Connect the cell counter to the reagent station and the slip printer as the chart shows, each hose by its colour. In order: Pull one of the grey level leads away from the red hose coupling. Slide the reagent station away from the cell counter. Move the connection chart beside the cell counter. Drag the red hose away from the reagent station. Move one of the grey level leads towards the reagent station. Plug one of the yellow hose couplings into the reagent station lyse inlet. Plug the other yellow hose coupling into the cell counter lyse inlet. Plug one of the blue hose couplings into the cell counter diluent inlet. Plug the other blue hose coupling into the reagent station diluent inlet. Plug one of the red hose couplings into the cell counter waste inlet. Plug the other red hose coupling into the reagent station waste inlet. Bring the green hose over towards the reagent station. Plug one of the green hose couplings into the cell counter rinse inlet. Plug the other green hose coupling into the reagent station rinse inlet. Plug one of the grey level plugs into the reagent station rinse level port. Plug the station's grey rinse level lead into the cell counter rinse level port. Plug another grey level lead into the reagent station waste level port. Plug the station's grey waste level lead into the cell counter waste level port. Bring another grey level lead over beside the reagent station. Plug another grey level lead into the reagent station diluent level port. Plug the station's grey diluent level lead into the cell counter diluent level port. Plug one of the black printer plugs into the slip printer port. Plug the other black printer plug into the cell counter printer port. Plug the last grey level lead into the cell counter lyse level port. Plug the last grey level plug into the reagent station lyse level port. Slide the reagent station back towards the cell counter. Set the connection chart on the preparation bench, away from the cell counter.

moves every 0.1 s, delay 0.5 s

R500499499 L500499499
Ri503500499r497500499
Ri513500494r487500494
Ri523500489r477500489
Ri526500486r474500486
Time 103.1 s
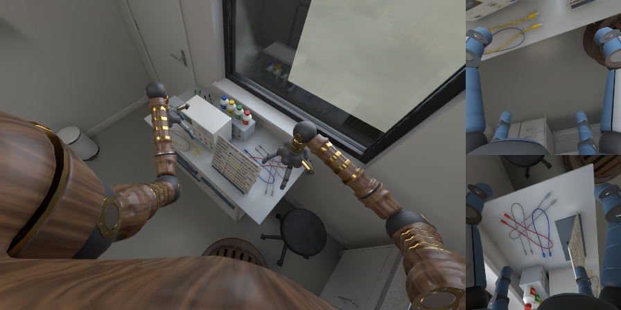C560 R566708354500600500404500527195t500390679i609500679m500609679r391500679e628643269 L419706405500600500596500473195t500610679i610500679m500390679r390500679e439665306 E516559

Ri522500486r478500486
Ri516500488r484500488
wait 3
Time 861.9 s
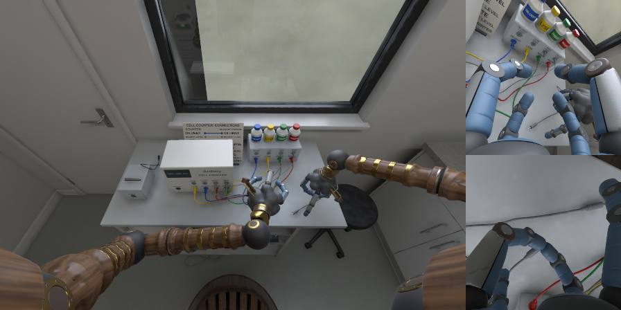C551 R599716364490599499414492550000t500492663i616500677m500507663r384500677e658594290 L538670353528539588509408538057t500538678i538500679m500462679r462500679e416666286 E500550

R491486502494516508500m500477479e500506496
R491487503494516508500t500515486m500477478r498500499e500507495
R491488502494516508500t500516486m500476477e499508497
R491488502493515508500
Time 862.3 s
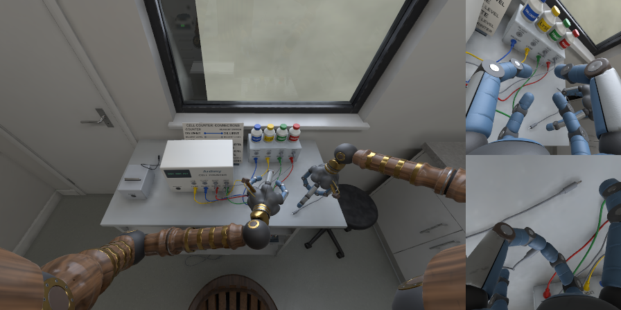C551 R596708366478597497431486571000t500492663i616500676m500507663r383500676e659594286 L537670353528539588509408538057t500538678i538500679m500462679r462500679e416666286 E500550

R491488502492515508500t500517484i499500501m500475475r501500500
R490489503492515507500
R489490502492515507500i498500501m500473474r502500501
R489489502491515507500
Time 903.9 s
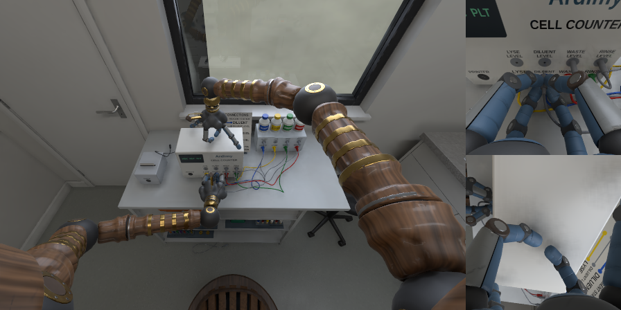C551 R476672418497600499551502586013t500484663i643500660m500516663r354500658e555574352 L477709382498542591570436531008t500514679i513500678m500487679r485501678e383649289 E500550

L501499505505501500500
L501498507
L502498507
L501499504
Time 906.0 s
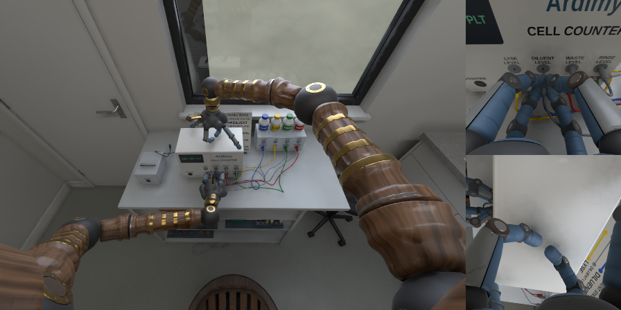C551 R476672418497600499551502586013t500484663i643500660m500516663r354500658e555574352 L477708386499538593571435527008t500514679i513500678m500487679r485501678e384649290 E500550

R502505499 L500499501t500492495i488500493m500514492r512499493
R502510499500501500500 L500499502t500491495r513499493
R502510499 L501499503t500490495i486500492m500516491r514499492
R501508499 L501499504
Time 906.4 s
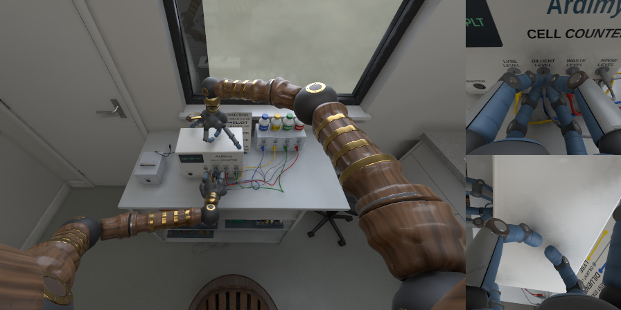C551 R476672418497600499551502586013t500484663i643500660m500516663r354500658e555574352 L477708387499538593571435527008t500514679i513500678m500487679r485501678e384648290 E500550

R501510498t500499501
R501512498m500501503 L500500503
R501515499t500501500i502500498m500499500r501500501
R502517499t500504498i499500501m500493496r507500506
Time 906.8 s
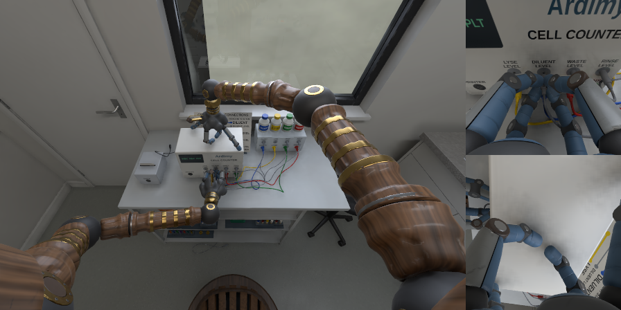C551 R476674419497600499551502586011t500485662i643500660m500516661r354500658e555576352 L477708388499538593571435527007t500514678i512500678m500487679r485501678e384648291 E500550

R502517498t500508496i495500504m500488492
Rt500509495i492500506m500486490r507500506
Rt500506498i490500508m500490494
Rt500502501i492500506m500495498
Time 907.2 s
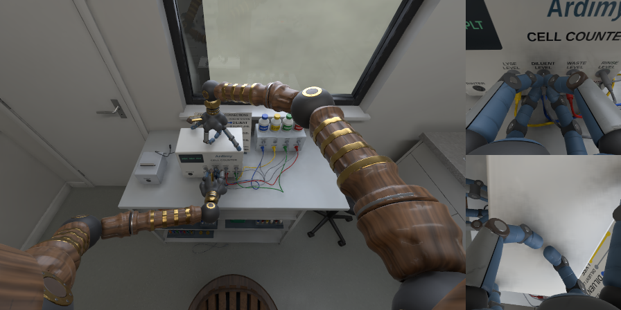C551 R476675420497600500551502586007t500486659i643500660m500513659r353500657e553577353 L477708389499538593571435527007t500513678i512500678m500487679r485501678e384648292 E500550

Rt500498503m500499501 Lt500488493i483500490m500520488r518499490
Rt500496504m500502503 L500500503t500481488i473500482m500530480r528499482
Rt500495505m500504504 L500500504t500478485i469500477m500534475r532499477
Rm500505505 L500499506i469500477
Rt500495506m500506506 L500500508i469500477m500534475
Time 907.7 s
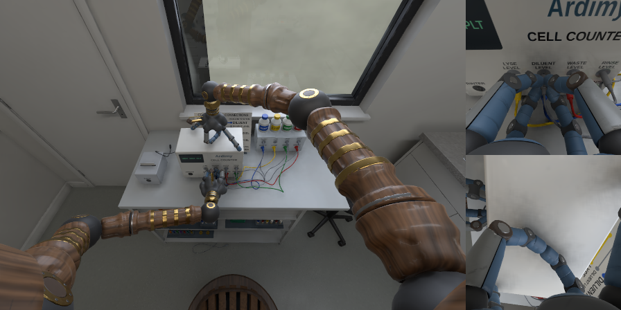C551 R476676420498600499551502586000t500492655i644500660m500507655r352500655e552578353 L477708390499538593571435527007t500513678i512500678m500487679r485501678e385648293 E500550

Rt500494506m500507506 L499500509
L499500510
hold
Rm500507506
hold
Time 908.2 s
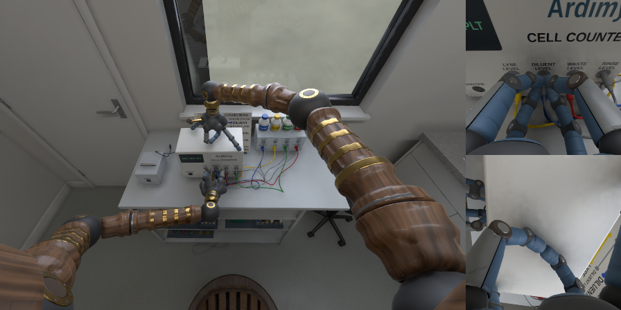C551 R476676420498600499551502586000t500491656i644499659m500507655r352500656e552578353 L477708390499538593571435527005t500512678i511500677m500487679r486501678e385648293 E500550

Rt500494506i494500505
L499500504
L500500501
Ri492500506m500506506 L500500498e500503496
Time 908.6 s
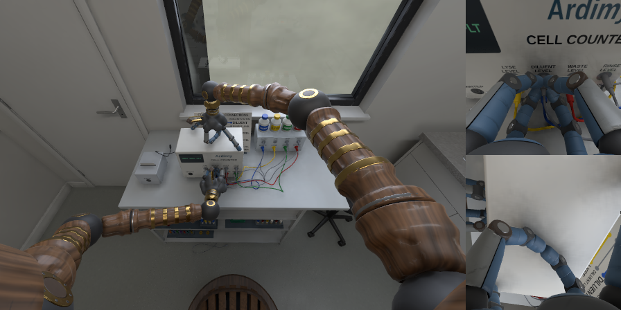C550 R476676420498600499551502586000t500491656i643500660m500508656r352500656e552578353 L477708392499538593571435527005t500512677i511499677m500487679r486501678e385648294 E500550

Rt500495506m500505506 L501499495
Rt500496505m500504505
Rt500497505m500503504 L501500496
hold
Rt500496505m500504504
R503512498i495501504m500504505r505500505 Li470500478
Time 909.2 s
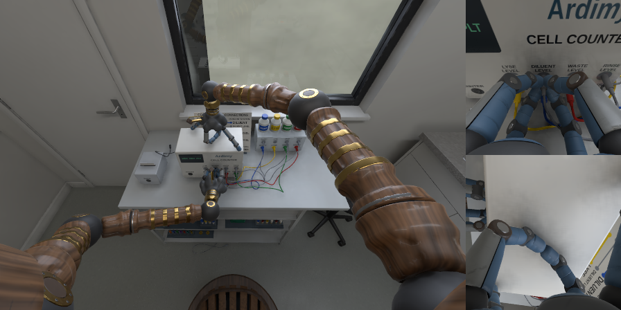C551 R476676420498600499551502586000t500490656i643499660m500508655r352500656e552578353 L476708391499537593571435527005t500512678i511500677m500487679r486502678e385649292 E500550

R503504498t500495505m500506505 Lt500489491i482500486m500521484r519498486
R503493498t500492506i499501501m500510506r504500503e503493501 Lt500509499i506500497m500496496r495498497
R506477497501498501500t500490506i501501499m500512506r499501499 L501499496500500500500t500523501i524500501m500477500r478498501
R512463497502495501500i504500496r499501499 Lt500525502i527499502m499473501r475498502
R524462496502491500500i504500497r495500496 L501496495i524500504m499476503r477499503
R536470495502487499500r498500498 L501496496t500507501i511500502m500489502r490500502
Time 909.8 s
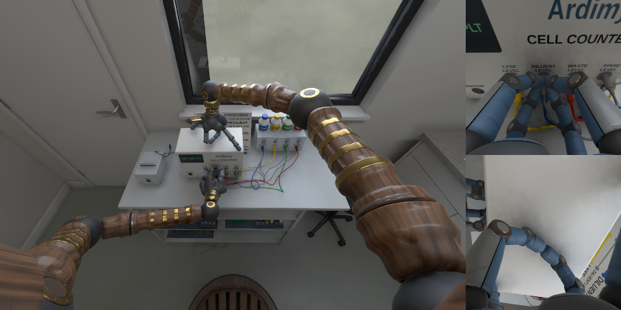C551 R476676419498600499551502586000t500490656i643499659m500508656r352499656e553577352 L477708390499537593571435527006t500512678i511500677m500487679r486502678e385649292 E500550

R540479497503485499500e537484498 L502495488t500501500i502500501m500498501r498500501e501500501
R539485498503485499500e535485496 L502492477t500499500e494501493
R538489497502485499500e533490495 L501486464e490501488
R537489496502485499500e532492494 L501480455e489499488
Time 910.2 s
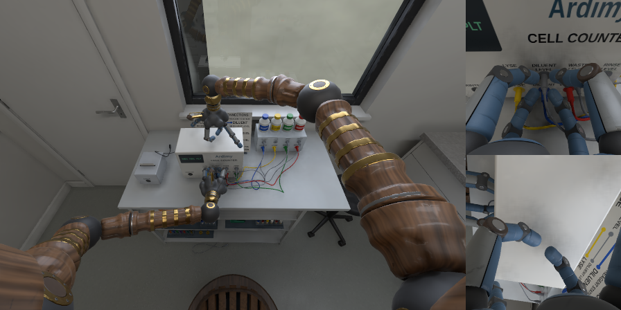C551 R480665418497600501547501588019t500480663i644500659m500519662r356500659e563568352 L477708388499537593570434527048t500535679i532500678m500468678r467500678e385648290 E500550

R537490496503485498500e531493493 L501472456e489497491
R537491497503485498500e529493492 L503466462500500499500e490497493
R539492497502485498500e530494491 L507463472498500494500e491497494
R541491497502485498500e531493489 L511463482496501488500e492497493
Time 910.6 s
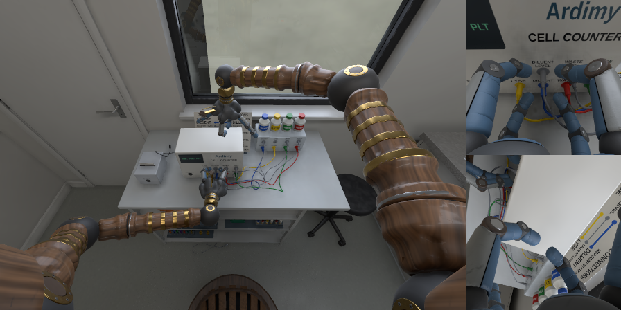C551 R496656418498600505526495597020t500480663i646500658m500520663r354500657e580561351 L477705382499538593571435527057t500538679i538500679m500462679r462500679e381648287 E500550

R541490497503486498500e531493488 L514467490495501485500e493497493
R540491497502487497500e529493488 L516471493494502484500e495499494
R533492497502491498500e522496490 L517472494493502483500
R522494498501495499500e514498493 L517473495494502483500
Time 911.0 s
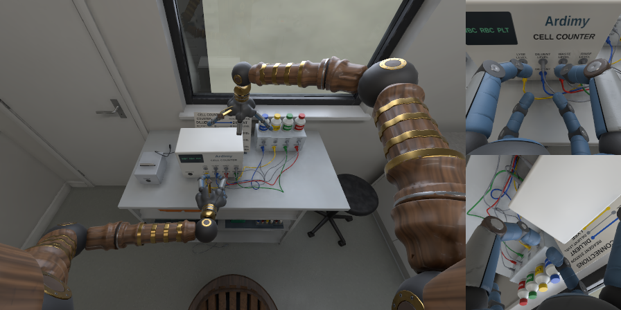C551 R512652417499600510502490600020t500480663i646500658m500520663r354500657e595556347 L478692364501538592569433527056t500538679i538500679m500462679r462500679e376646284 E500550

R510497498 L515475496495501486500
L512480497496501491500
R500500499 L507488498498501495500
hold
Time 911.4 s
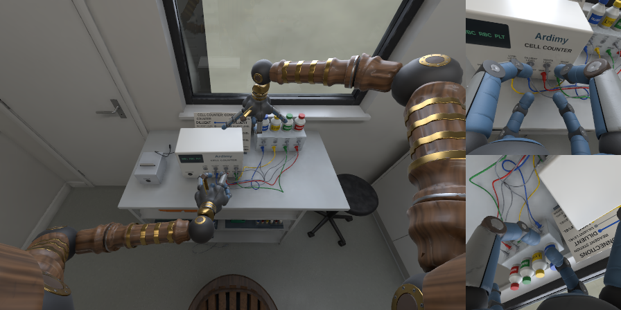C551 R529649417500599513481487597020t500480663i646500658m500520663r354500657e609552341 L484678360512545589553422532056t500538679i538500679m500462679r462500679e373646280 E500550

hold
hold
hold
R500499499
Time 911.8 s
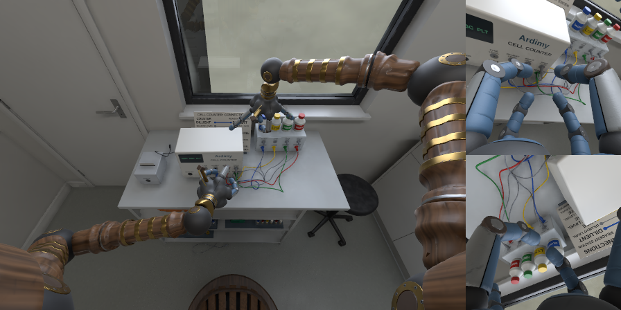C551 R533647416500599514478486597020t500480663i646500658m500520663r354500657e611551341 L490669359521548585540416538056t500538679i538500679m500462679r462500679e373646280 E500550

L499500499
R500499499500499500500
L500500499
hold
hold
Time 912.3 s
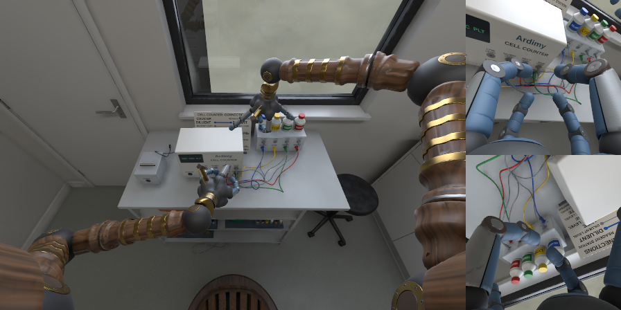C551 R534647416500599514478487597020t500480663i646500658m500520663r354500657e611551340 L491668359522548585538416538056t500538679i538500679m500462679r462500679e373646280 E500550

hold
B500503500
B501509500
B502516500
B504522501
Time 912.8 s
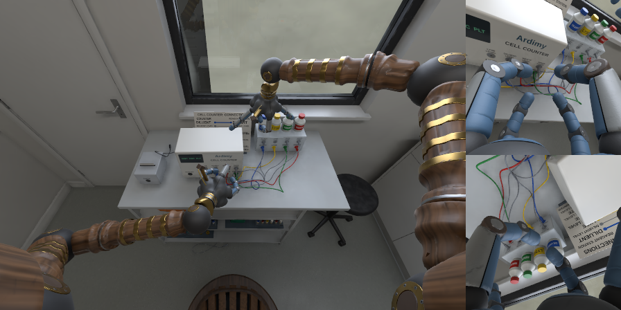C551 R534647416500599514477487596020t500480663i646500658m500520663r354500657e611551340 L490669359522548585538416538056t500538679i538500679m500462679r462500679e373646280 E500550

B505528501
B506534501
B506539500
B507544501
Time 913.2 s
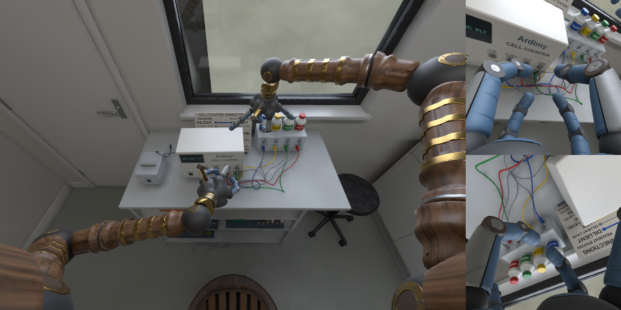C551 R533647417500599514477487596020t500480663i646500658m500520663r354500657e609552341 L490669359522548585539416538056t500538679i538500679m500462679r462500679e372646280 E500550

B508548501
B509552501
B510556501
B510560501
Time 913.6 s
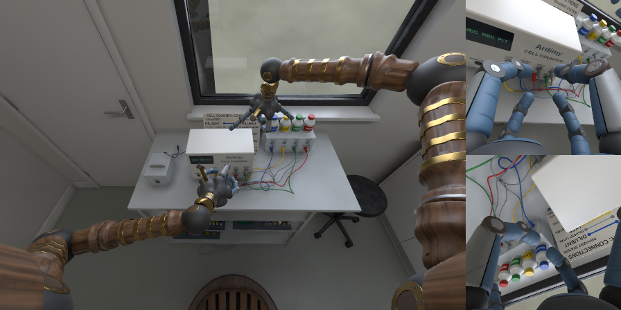C551 R533648416500599514477487596020t500480663i646500658m500520663r354500657e610552340 L490669359522548585539416538056t500538679i538500679m500462679r462500679e373646280 E500550

B510563501
B511565502
B511566502
B511567502
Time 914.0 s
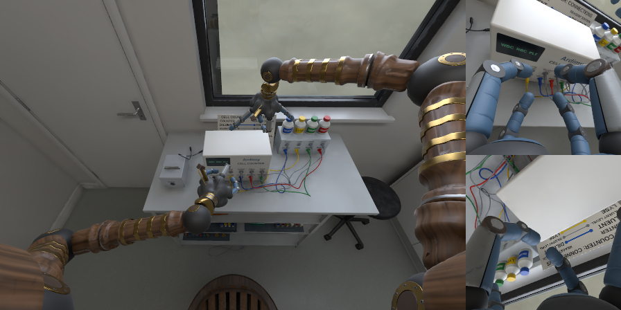C551 R533647417500599514477487596020t500480663i646500658m500520663r354500657e610552341 L490669359522548585539416538056t500538679i538500679m500462679r462500679e373646280 E500550

B511567501
B512567501
B511566501
B511565502
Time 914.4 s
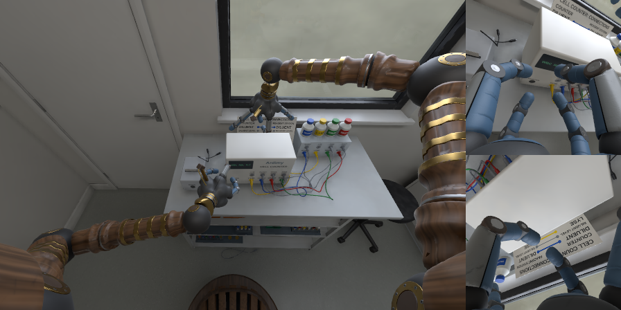C551 R533647416500599514477487596020t500480663i646500658m500520663r354500657e611551340 L490669359522548585538416538056t500538679i538500679m500462679r462500679e373646280 E500550

B510563502
B510560501
B509557501
B509553501
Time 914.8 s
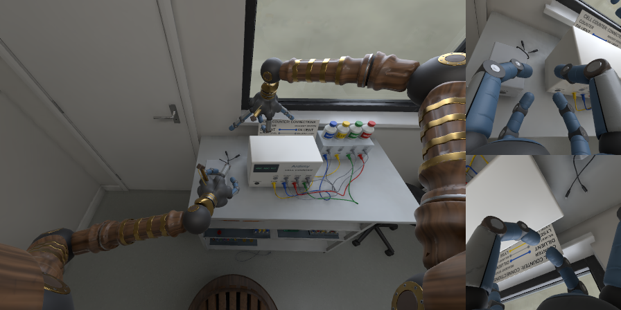C551 R534647416500599514477487596020t500480663i646500658m500520663r354500657e611552340 L491669359522548585538416538056t500538679i538500679m500462679r462500679e373646280 E500550

B508549501
B508544501
B507540501
B506534501
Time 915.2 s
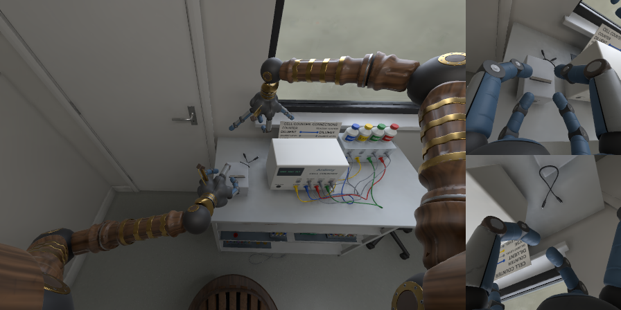C551 R534647416500599514477487596020t500480663i646500658m500520663r354500657e611551340 L491669359523548585538416538056t500538679i538500679m500462679r462500679e374646280 E500550

B505528500
B504522500
B503517500
B501510501
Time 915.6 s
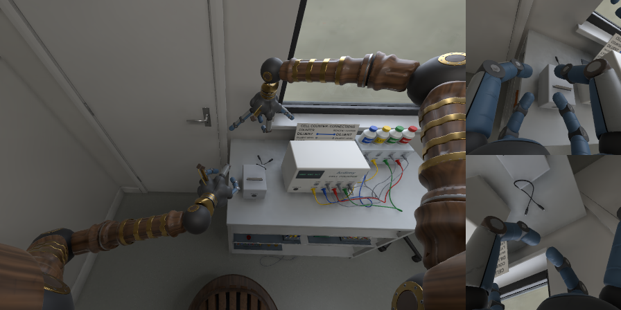C551 R534647416500599514477487596020t500480663i646500658m500520663r354500657e611551340 L491669359523548585538416538056t500538679i538500679m500462679r462500679e374646280 E500550

B500504500
hold
hold
hold
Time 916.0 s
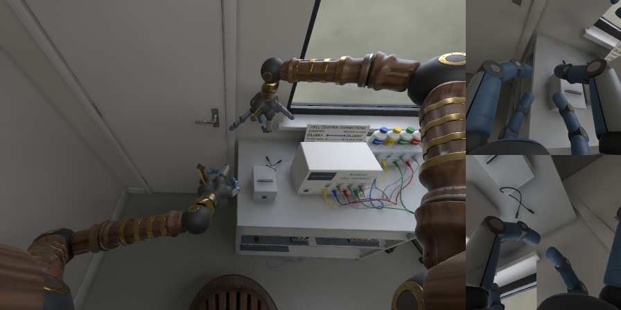C551 R534647416500599514477487597020t500480663i646500658m500520663r354500657e611551340 L491669358523548585538416538056t500538679i538500679m500462679r462500679e374646280 E500550

hold
hold
hold
hold
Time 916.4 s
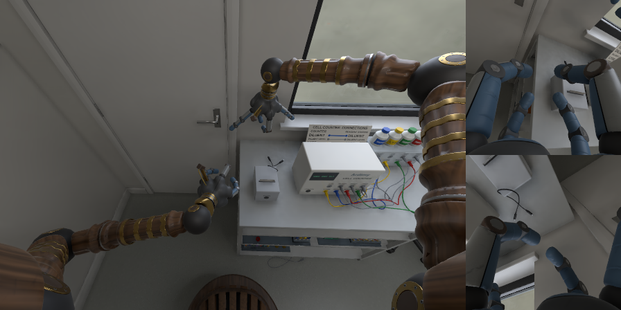C551 R534647416500599514477487596020t500480663i646500658m500520663r354500657e611551340 L491669359522548585539416538056t500538679i538500679m500462679r462500679e373646280 E500550

hold
B501500500
B507500500
B516499500
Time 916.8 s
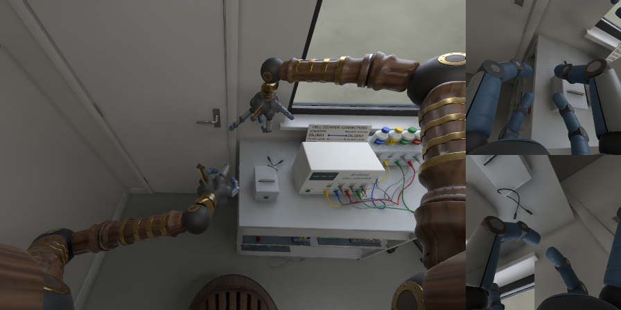C551 R534647416500599514477487596020t500480663i646500658m500520663r354500657e611552340 L491669359522548585538416538056t500538679i538500679m500462679r462500679e373646280 E500550

B524499500
B526499500
B521500500
B511500500
hold
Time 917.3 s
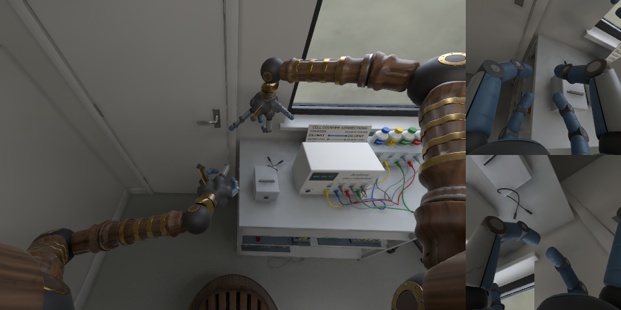C550 R534647417500599514477486596020t500480663i646500658m500520663r354500657e610552343 L490668359522548585538416537056t500538679i538500679m500462679r462500679e373646283 E500550

hold
hold
hold
hold
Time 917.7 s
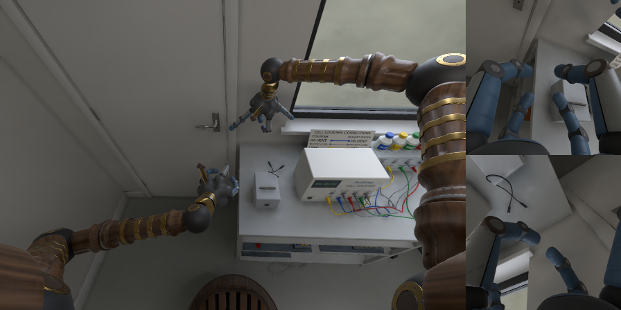C551 R533649416500599513477487597020t500480663i646500658m500520663r354500657e610551338 L490669358522549584539416538056t500538679i538500679m500462679r462500679e373646278 E500550

hold
hold
hold
hold
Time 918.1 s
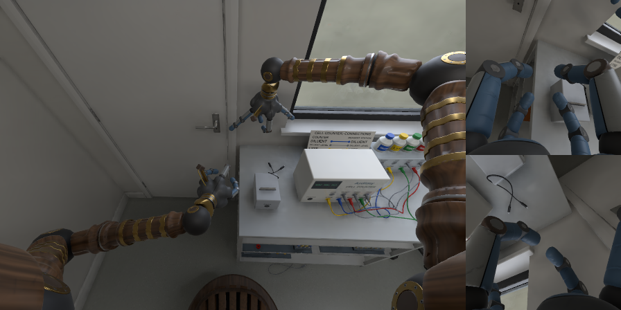C550 R534646417500599514477486596020t500480663i646500658m500520663r354500657e611551342 L490668359522548585538416537056t500538679i538500679m500462679r462500679e373646281 E500550

R505509498500505501500t500499500m500501500
R510522500499510501500
R513529502498514502500
R513529502498517502500e499517502
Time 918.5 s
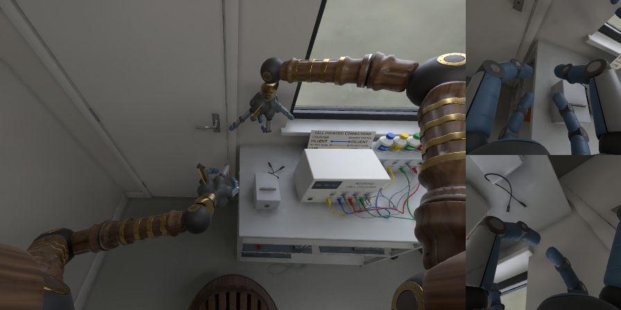C551 R533648416500599513477487597020t500480663i646500658m500520663r354500657e611551340 L491669358522548585538416538056t500538679i538500679m500462679r462500679e373646279 E500550

R513528500498518502500
R511524500499518502500
R511524499499518501500
R511523500498517501500
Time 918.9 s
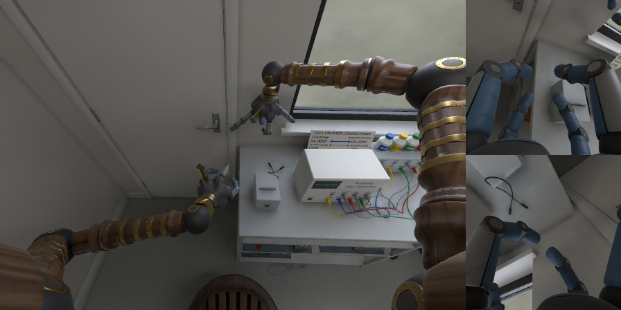C551 R536654417500599513487488598022t500479663i646500658m500521663r354500657e612557341 L491669359522548585538416538056t500538679i538500679m500462679r462500679e373646280 E500550

R510523500498517502500e497517502
R510523501499518501500e497515501
R510523500499518501500e497516501
R510522501498517501500e494516502
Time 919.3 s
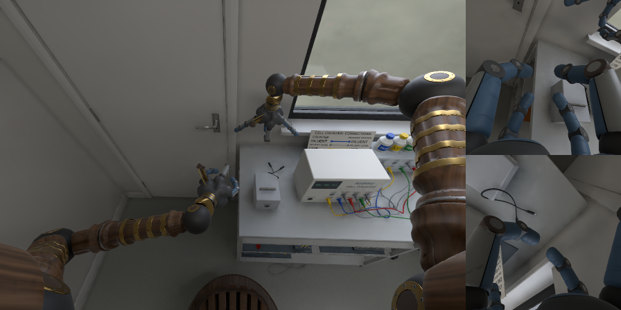C551 R542666418500600509515491598022t500479663i646500658m500521663r354500657e612564340 L491668359522548585538416538056t500538679i538500679m500462679r462500679e373646280 E500550

R510522500498517501500
R510524500499518501500
R511526500499518500500 L500500499
R512526501498518500500
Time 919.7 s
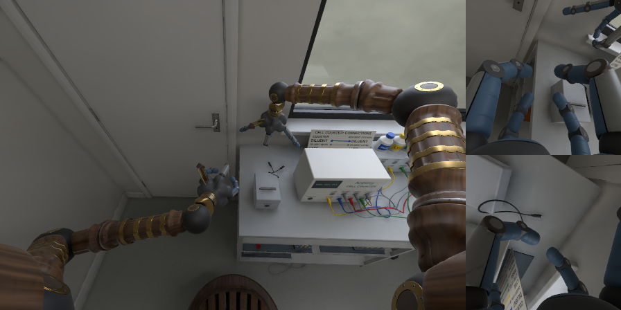C551 R546676418500600506542494591022t500479663i646500658m500521663r354500657e612570341 L491668359522548585538416538056t500538679i538500679m500462679r462500679e373646280 E500550

R512529500498517500500e491521502
R511531500499516500500e491521501
R507529500500512500500e490521501
R504523500500506500500e490517501
